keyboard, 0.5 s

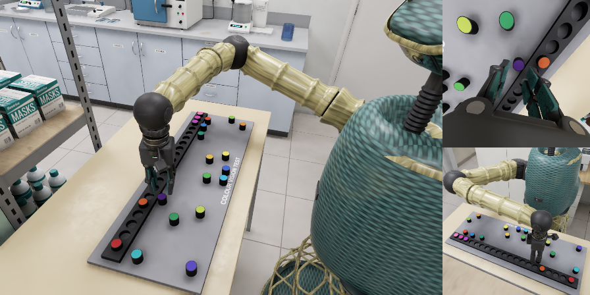R -142 552 558, 0 100 1, -100 0 0, 36. Camera 1486, 3 60 80, 100 -4 0

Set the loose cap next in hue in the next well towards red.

> a1 f7 s13 q1
